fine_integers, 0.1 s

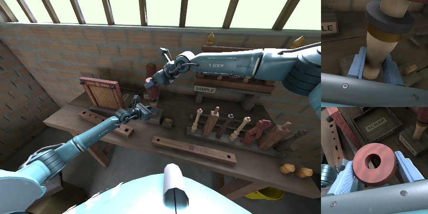R 592 94 266, 39 66 -65, 85 -52 -1, 71. L 594 91 85, 70 -63 -34, -67 -74 0, 29. Base. Camera 111 7 539, 74 7 -67, 9 -100 0
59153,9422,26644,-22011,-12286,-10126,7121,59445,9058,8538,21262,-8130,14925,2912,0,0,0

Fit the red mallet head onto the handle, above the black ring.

59011,9448,24764,-20614,-14093,-9116,6181,59471,9122,8553,21211,-8266,14943,27,4,-2,3
